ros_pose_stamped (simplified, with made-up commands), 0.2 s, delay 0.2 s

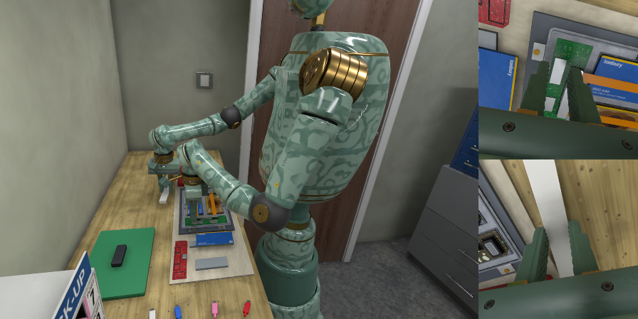R 492 -43 44, -1 0 -100, 99 10 -1, 23. L 354 120 57, 0 0 -100, 23 -97 0, 21. Base. Camera 215 784 549, 1 -92 -40, -100 -3 6
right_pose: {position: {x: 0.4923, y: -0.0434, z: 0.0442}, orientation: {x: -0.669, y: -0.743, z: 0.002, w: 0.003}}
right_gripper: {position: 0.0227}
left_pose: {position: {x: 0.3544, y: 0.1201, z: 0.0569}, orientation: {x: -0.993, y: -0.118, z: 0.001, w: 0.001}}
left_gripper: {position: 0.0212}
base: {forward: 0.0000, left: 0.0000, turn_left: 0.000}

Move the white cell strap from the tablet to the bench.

right_pose: {position: {x: 0.5046, y: -0.0474, z: 0.0367}, orientation: {x: -0.622, y: -0.783, z: 0.000, w: 0.000}}
right_gripper: {position: 0.0138}
left_pose: {position: {x: 0.3179, y: 0.0866, z: 0.0518}, orientation: {x: -0.993, y: -0.118, z: 0.003, w: 0.001}}
base: {forward: 0.0001, left: -0.0001, turn_left: 0.000}
